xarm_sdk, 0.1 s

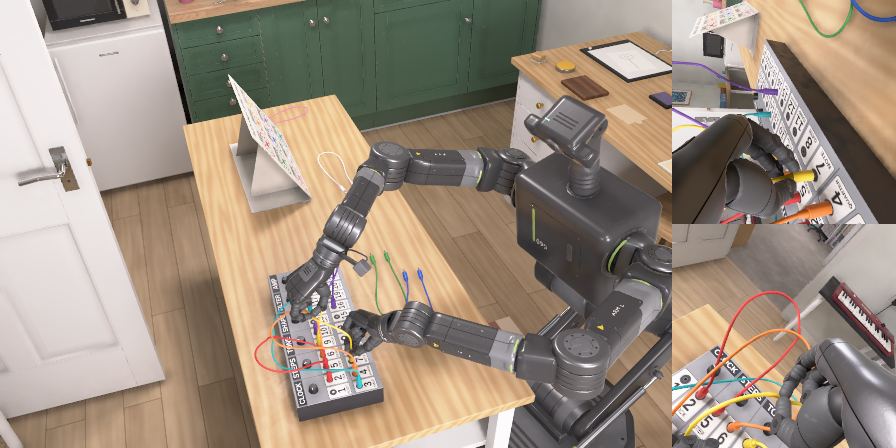R 693 -108 188, 0 0 -100, 100 -1 0, 0, tips 18 39 107, 19 52 108, 7 45 62, -10 43 56, -22 42 51. L 627 -57 92, 59 -18 -79, 27 96 -1, 0, tips 13 -39 123, 25 -56 126, 5 -46 123, -10 -40 59, -21 -40 54. Base. Camera 1051 780 1213, -34 -70 -63, -87 49 -6
right.set_servo_cartesian([692.8, -108.4, 187.9, 180.0, -0.2, 89.3])
right.set_gripper_position(0)
right.move_thumb(17.9, 39.5, 106.6)
right.move_index(19.3, 51.6, 107.6)
right.move_middle(6.5, 45.3, 62.5)
right.move_ring(-10.2, 42.9, 55.9)
right.move_little(-22.2, 42.1, 51.0)
left.set_servo_cartesian([626.9, -57.2, 91.8, -179.1, 38.0, 164.7])
left.set_gripper_position(0)
left.move_thumb(13.0, -39.2, 123.3)
left.move_index(24.6, -55.9, 125.7)
left.move_middle(5.5, -45.7, 122.6)
left.move_ring(-9.7, -39.8, 59.2)
left.move_little(-21.2, -39.8, 53.7)
base.move(0.0, 0.0, 0.0)

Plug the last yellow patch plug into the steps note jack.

right.set_servo_cartesian([693.8, -108.6, 187.5, 180.1, -0.2, 89.3])
right.set_gripper_position(4)
right.move_thumb(20.6, 60.0, 91.6)
right.move_index(23.0, 32.9, 93.1)
right.move_middle(6.5, 44.6, 63.2)
right.move_ring(-10.7, 42.3, 55.8)
right.move_little(-21.7, 41.7, 50.8)
left.set_servo_cartesian([627.7, -55.1, 72.1, -179.8, 37.1, 164.3])
left.move_thumb(17.0, -56.9, 116.2)
left.move_index(21.6, -44.3, 121.4)
left.move_middle(5.1, -40.4, 119.4)
left.move_ring(-9.7, -40.8, 57.2)
left.move_little(-21.2, -40.8, 51.7)
